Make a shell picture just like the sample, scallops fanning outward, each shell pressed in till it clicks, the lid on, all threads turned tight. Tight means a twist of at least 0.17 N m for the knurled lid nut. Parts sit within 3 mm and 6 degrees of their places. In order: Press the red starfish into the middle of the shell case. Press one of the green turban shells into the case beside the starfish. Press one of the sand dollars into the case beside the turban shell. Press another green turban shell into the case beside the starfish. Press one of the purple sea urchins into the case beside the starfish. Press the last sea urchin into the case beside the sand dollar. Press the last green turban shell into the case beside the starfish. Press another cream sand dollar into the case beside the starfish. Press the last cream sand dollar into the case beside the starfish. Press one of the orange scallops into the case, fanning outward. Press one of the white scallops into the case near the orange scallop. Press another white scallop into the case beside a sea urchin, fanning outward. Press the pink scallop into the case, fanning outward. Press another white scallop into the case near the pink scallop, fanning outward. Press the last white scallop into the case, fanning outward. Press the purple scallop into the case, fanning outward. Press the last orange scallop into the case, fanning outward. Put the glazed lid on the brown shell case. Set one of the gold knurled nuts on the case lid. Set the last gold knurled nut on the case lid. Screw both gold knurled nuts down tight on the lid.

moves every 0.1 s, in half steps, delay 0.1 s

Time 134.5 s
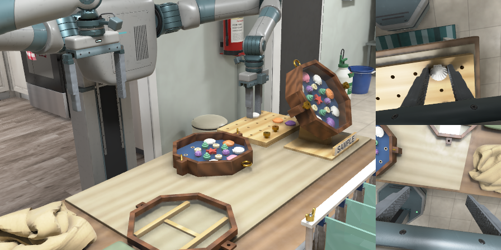C520 R437580508500600500431500428128e354530502 L553636633500600500569500572037e579536707

hold
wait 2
L499486501
L499472501500502500500
L494444494500510500500
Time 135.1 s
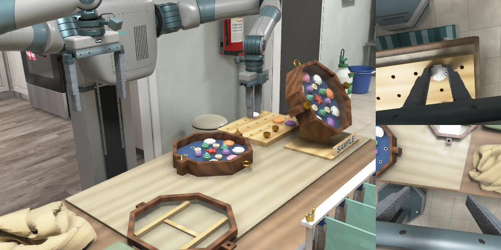C520 R437580508500600500431500428128e354530502 L553635633500600500569500572037e579536707

L485422484500520500500
L465416458500540500500e500450450
L443426430500558500500e504448412
L427452407500574500500e504452371
